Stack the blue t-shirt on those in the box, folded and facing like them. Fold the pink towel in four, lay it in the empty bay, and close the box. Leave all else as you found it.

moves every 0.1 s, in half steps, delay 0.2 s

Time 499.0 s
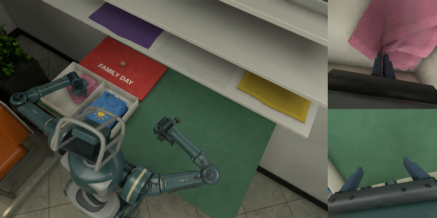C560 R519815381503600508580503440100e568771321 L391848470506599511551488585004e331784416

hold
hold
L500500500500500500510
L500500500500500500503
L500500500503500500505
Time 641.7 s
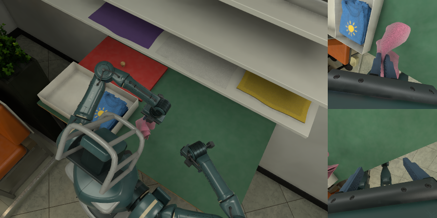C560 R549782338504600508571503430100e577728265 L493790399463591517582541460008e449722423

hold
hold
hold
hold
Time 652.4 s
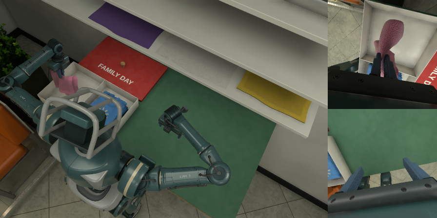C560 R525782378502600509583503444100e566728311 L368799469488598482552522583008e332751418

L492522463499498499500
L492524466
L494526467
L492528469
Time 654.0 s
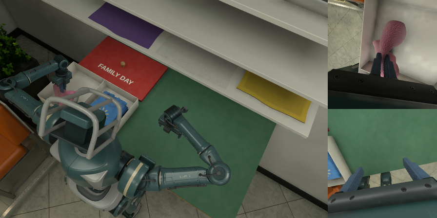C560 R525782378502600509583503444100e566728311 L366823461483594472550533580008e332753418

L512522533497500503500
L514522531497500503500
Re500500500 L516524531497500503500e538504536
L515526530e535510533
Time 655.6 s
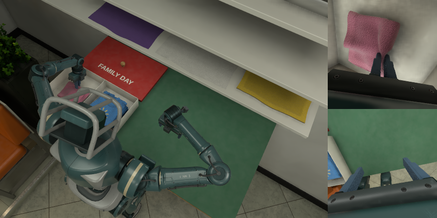C560 R525782378502600509583503444100e566728311 L377847483482594470550535580008e359757442

L501502501
hold
hold
L501500504501500499500
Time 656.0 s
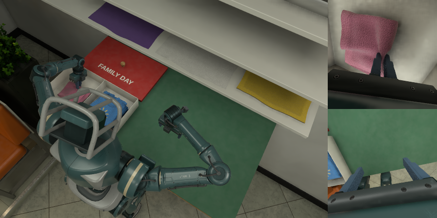C560 R525782378502600509583503444100e566728311 L378848484483594471550533580008e360758442

L504498507503500497500
L508496511506500497500
L510496516507500496500
L511498517509498495500
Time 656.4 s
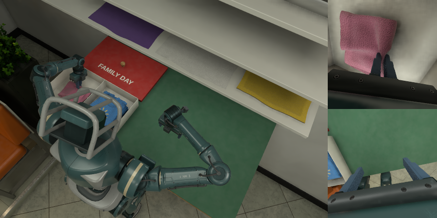C560 R525782378502600509583503444100e566729311 L379848485484595473551532580008e360758442

L511500517509498495500
L511500517509500495500
L512500519509500495500
L512500519510500493500
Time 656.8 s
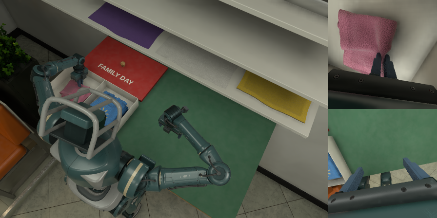C560 R525782378502600509583503444100e566729311 L381848489487597478551526582008e360758442

L511500517510500493500
L510500516509500495500
L510502513507500496500
L507502510506500497500
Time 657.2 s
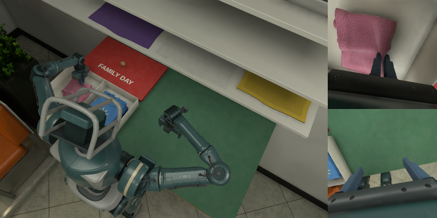C560 R525782378502600509583503444100e566729311 L383848493491598484552519583008e360758442

hold
L503500503
L501500501
L500500500501500499500
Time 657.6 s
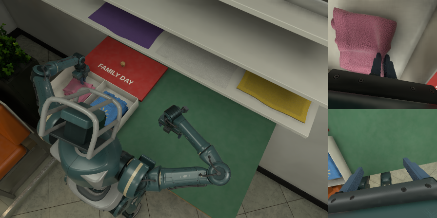C560 R525782378502600509583503444100e566729311 L384848494492599487553516584008e360758442

hold
hold
L501500501500500500505
hold
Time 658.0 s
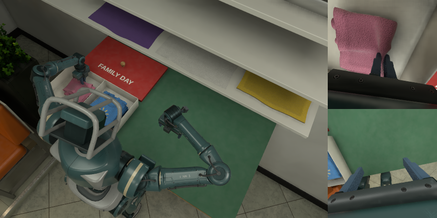C560 R525782378502600509583503444100e566729311 L385848494492599487553515584008e360758442

L500502500501500499510
L500504500501500499504
hold
L501502504500500500503
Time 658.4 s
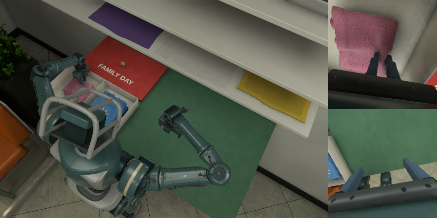C560 R525782378502600509583503444100e566729311 L385848494493599487553515584019e360758442

L503500506503500500515
L507498510504500499500e504492501
L511494517507500496500
L516490526510500493500
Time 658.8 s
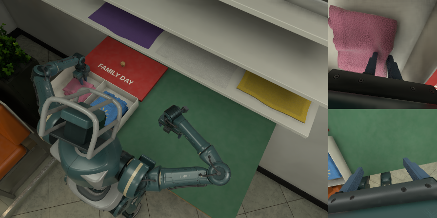C560 R525782378502600509583503444100e566729311 L385849495493599488553514584028e361758442

L519486529511500492500
L515478521510500493500
L510470513509500495500
L506464506
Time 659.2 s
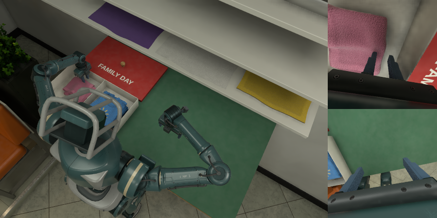C560 R525782378502600509583503444100e566728311 L388846500498600495553505585029e361757443

L501462501503500497503
L503460500
L504460499504500499503
L507462499
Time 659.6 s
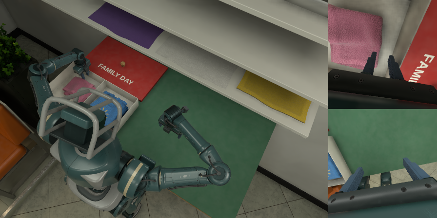C560 R525782378502600509583503444100e566728311 L389838501500600499553501585032e358755441

L509462497503500497503
Re501500499 L510462496e489482494
L510462496501500499504
L513462496504500499500
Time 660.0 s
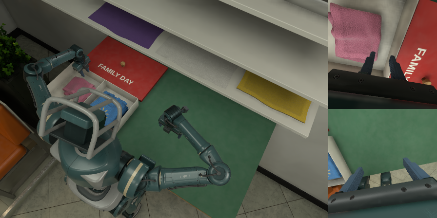C560 R525782378502600509583503444100e566728311 L391830501502600502553498585036e355752439

L514464495504496499504
L523468492506486497500
L531474492507474496504
L536478491510466496500
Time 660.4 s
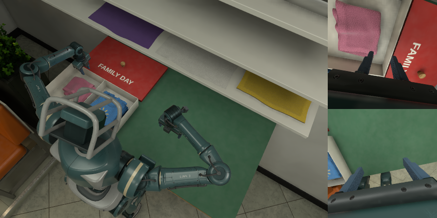C560 R525782378502600509583503444100e566728311 L394822500502600504551495586044e352749438

L536478491510466496504
L536476491510466496500
L534478492510468496500
L521486496506480497500
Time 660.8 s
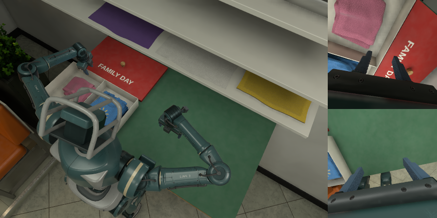C560 R525782378502600509583503444100e566728311 L401817498503599512529487595052e351747437

L507496499
hold
hold
hold
L503500500501494496500
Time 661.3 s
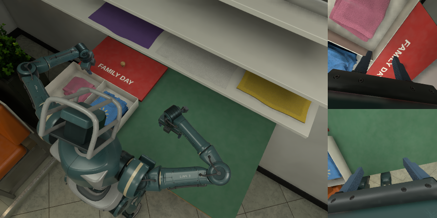C560 R525782378502600509583503444100e566728311 L405815497503599516517484597052e351747437

L508500503502486493500
L515502505502480490500
L521502507503474486503e504494501
L522502509505472485500
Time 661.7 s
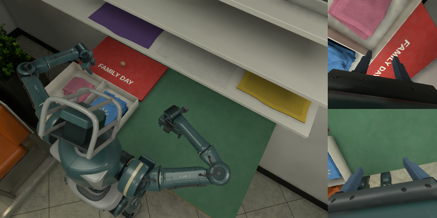C560 R525782378502600509583503444100e566728311 L406815498505598517510482598052e351747437

L522502512505472485500
L524504513503472483500
L525506515503470483500
L527506516505472485500
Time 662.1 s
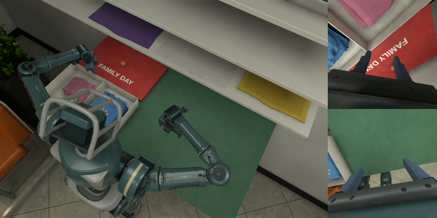C560 R525782378502600509583503444100e566729311 L411815500512597522488480597055e352746437

L528506517503472486503
L529504519503472483500
L528506520503472483500
L529508522503472483500
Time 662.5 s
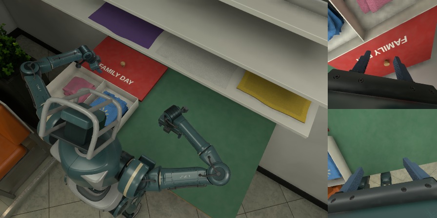C560 R525782378502600509583503444100e566729311 L417817504517595527465480591058e354747439

L534508523503472483500
L535512525503472483500
L539514529502472482503
L540516530502474482500
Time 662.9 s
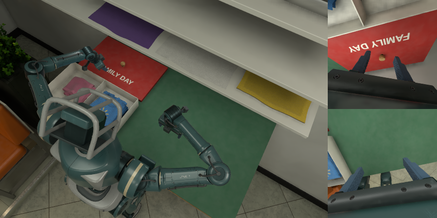C560 R525782378502600509583503444100e566729311 L423818508522591534444484581058e357749441

L539516532505474482500
L538520533505474482500e536508518
L536522535502474482500
L537528539502478484500
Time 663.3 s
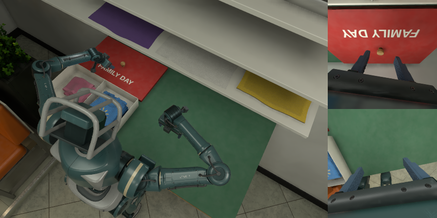C560 R525782378502600509583503444100e566729311 L432822515527587541427491568061e364751444

L536536540502484490500
L535542539502490493500
L530546537502494493500
L523544533501496496500
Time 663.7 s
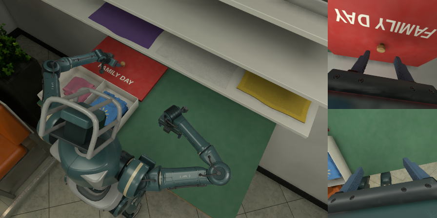C560 R525782378502600509583503444100e566729311 L440829524529584546417498556061e374755448

L518536527503496497500
L514528520
L510520513500498497500
hold
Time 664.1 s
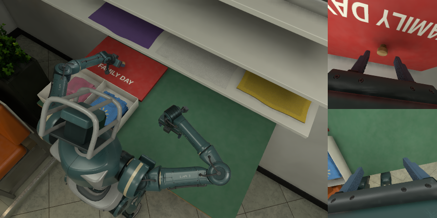C560 R525782378502600509583503444100e566729311 L445837530530583548416500553061e385762449

L500502503
hold
hold
L504508510500500500497
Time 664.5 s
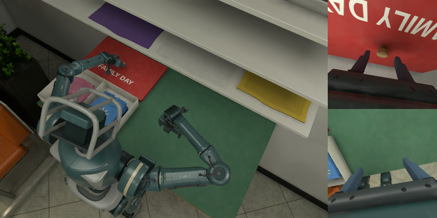C560 R525782378502600509583503444100e566729311 L445839532531582548415501553061e388765449

L508518520
L512528521500500503494
L511530520501500501489
L510528516
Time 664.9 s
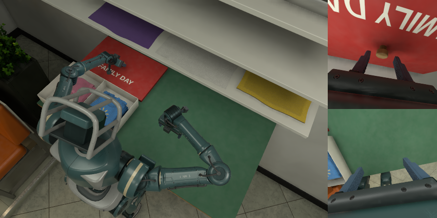C560 R525782378502600509583503444100e566729311 L447842534531582548415501553054e392768449

L505522511500500500497
L504516507
L503508506
hold
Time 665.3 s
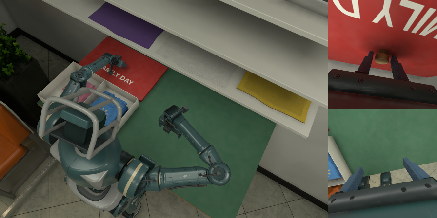C560 R525782378502600509583503444100e566729311 L448847537531582548415500553044e403774447

hold
L500502500
hold
hold
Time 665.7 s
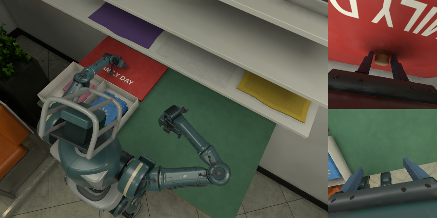C560 R525782378502600509583503444100e566729311 L449848538530582548415500553044e407776446

L500498500500500500460
L500498500500500500460
L500500500500500500462
hold
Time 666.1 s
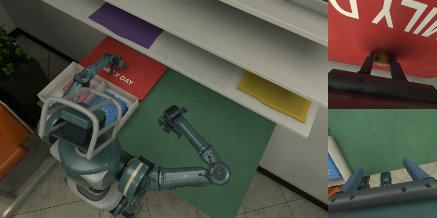C560 R525782378502600509583503444100e566729311 L449848538531582548415500553034e407776446

hold
hold
L500490500
L500480500
L499466501
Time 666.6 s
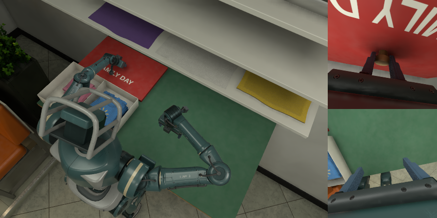C560 R525782378502600509583503444100e566729311 L449848538530582548415500553033e407776446

L500458500
L499454499
L499454499e472462511
L499454499e476464509
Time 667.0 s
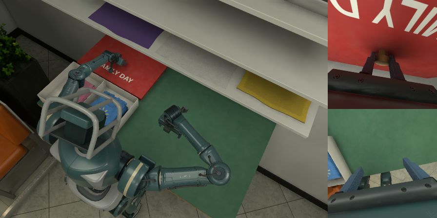C560 R525782378502600509583503444100e566729311 L449841538530583548415500553033e401772448

L500454500e480464505
L499456499e480472505
L499456496e477474505
L497456494e474474502
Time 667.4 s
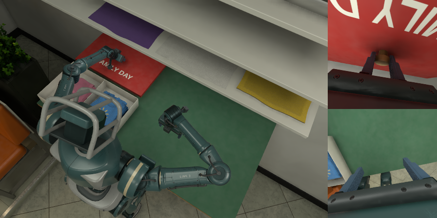C560 R525782378502600509583503444100e566729311 L448831537530583548415500553033e395764450

L496456493e474474502
L496462493e479476501
L494468494e480480500
L497476494e486484500
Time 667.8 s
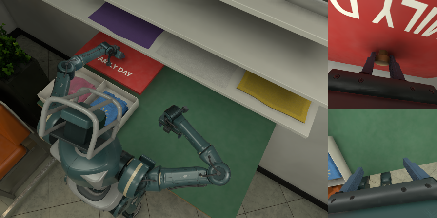C560 R525782378502600509583503444100e566729311 L448823536530583548415500553033e390758450

L497486494
L499492499
L500496500
hold
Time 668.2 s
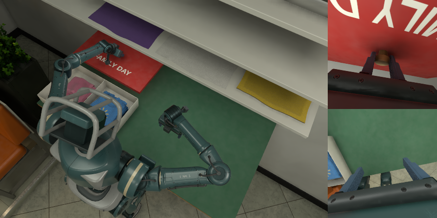C560 R525782378502600509583503444100e566729311 L447818535530583548415500553033e387755450

hold
L493498487
L485496473
L475496460
L470496449
